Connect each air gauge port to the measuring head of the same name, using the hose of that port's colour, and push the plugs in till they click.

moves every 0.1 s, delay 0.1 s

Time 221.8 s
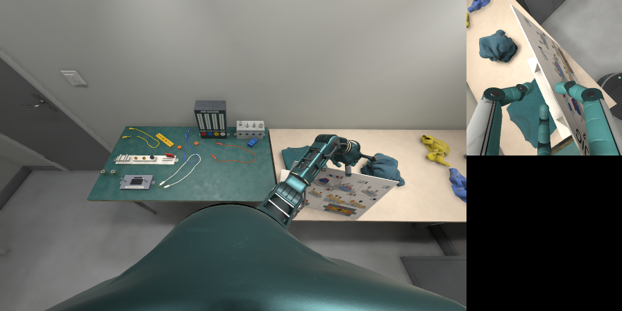C556 R628656334549587488415543470041t500471652i525514652m475514653e539624288

hold
hold
hold
R500500500
R498497500501501501500
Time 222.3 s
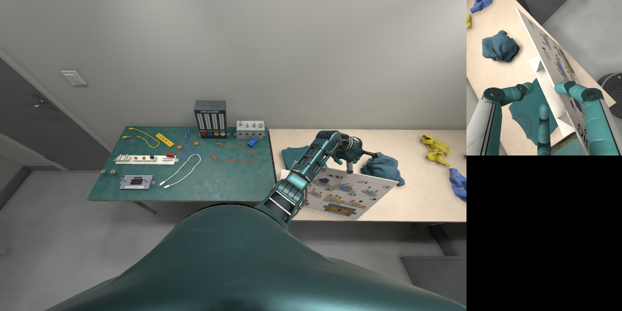C556 R628652335548587488415543470041t500471652i525514652m475514653e540622290

R489486500505503503500
R478475500509505505500
R468469500511507507500
R461468501512508508500
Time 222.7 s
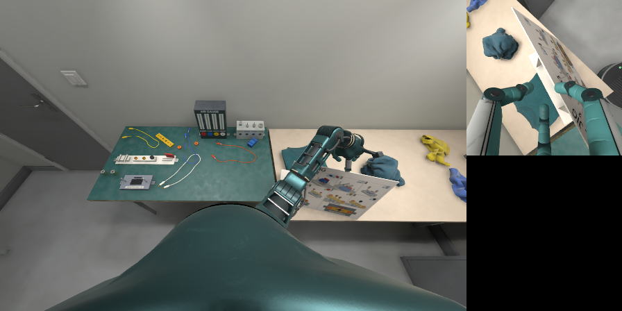C556 R623647335545589492412542476041t500471652i525514652m475514653e539623289

R456473502513508509500
R452480502513508509500t500502500i498499500m503498500
R449488503513509509500t500501500m503498499
R447496503512509508500t500506498i492495497m509495496
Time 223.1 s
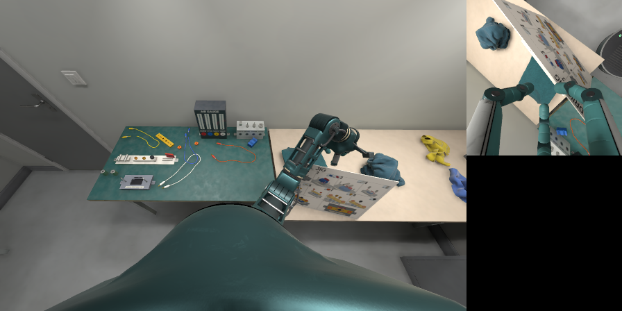C556 R602635337533594508406533496039t500472652i524514652m476514653e534625290

R446502503511508508500t500501500i501500500m501500500
R446506503511507507500t500505499i495497498m506497498
R448510503510507507500t500500501i502501502m497502502
R449514504510507508500t500502499i497498499m503498499
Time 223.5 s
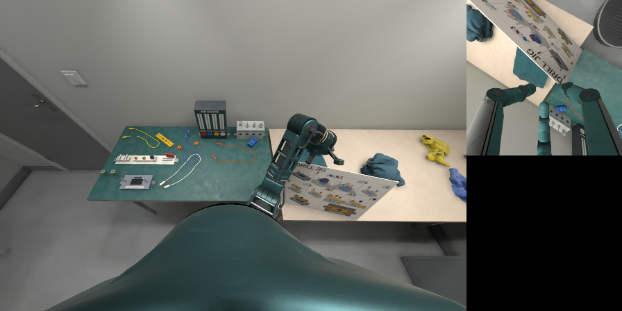C556 R579636339525594521404523512029t500476651i520512651m482511651e525631289

R450518504510507508500t500507497i490494496m509495496
R451521503510508508500t500499501i502501501m497502501
R453524503510508508500
R455527503510508509500
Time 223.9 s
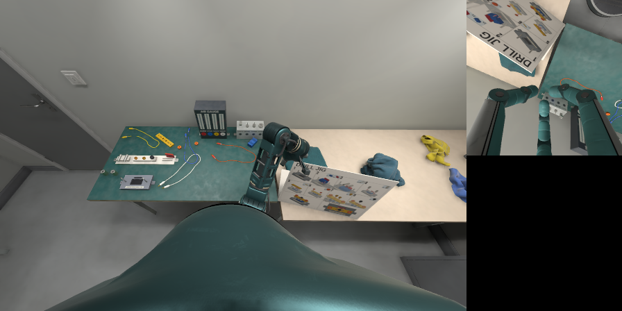C556 R557644341518593533404510526024t500478651i517510650m483510650e514638284

R459531503510509510500
R465533502509511511500
R474533500508512511500
R483533500507512512500
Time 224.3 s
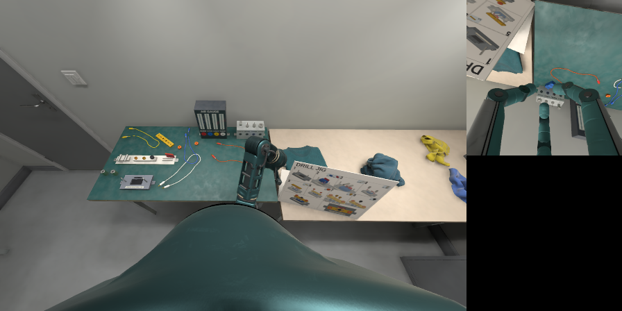C556 R542655343512589543408494538034t500475652i522513652m478513652e506643274

R492531499506512512500
R498528497505513512500
R501526496504513513500
R501526495503513513500
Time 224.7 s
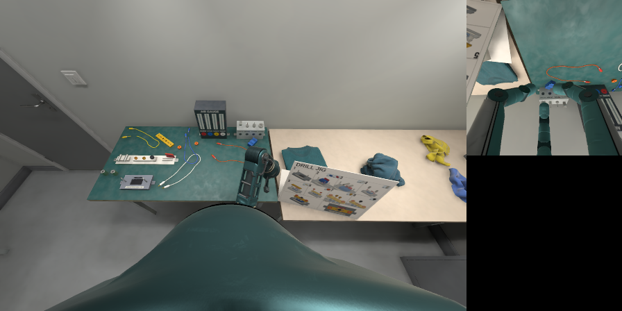C556 R537670342505586550421473555034t500475652i522513652m478513652e504646267

R499525494503514512500
R496524494502514512500
R491523493501513513500
R488522493501513513500
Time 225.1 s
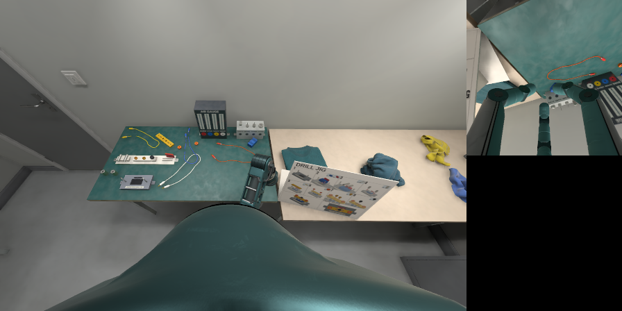C556 R536681340500584554440457568034t500475652i522513652m478513652e504647263

R485522492501513513500
R484521492501513513500
R483519491501513513500
R484518490501513513500
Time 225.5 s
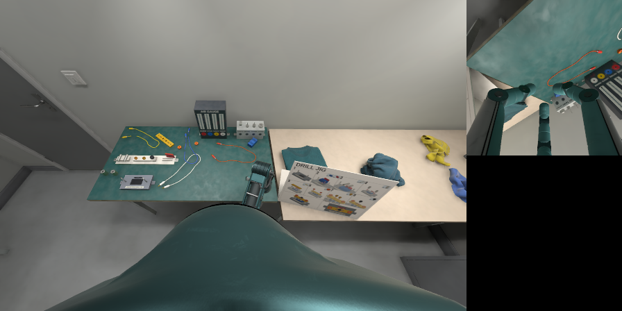C556 R529690337494583556464446576034t500475652i522513652m478513652e503648259

R486516489501513513500
R488514489501513513500
R490512489500512513500
R492510488500512513500
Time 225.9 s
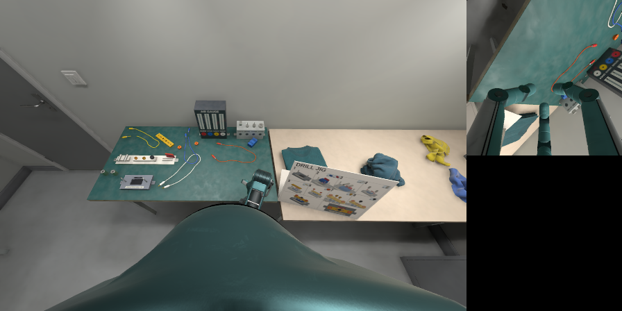C556 R523697332490580559491440580034t500475652i522513652m478513652e501649253

R493509488500513513500
R494509488500514513500
R492510488500513513500
R490510488500513512500
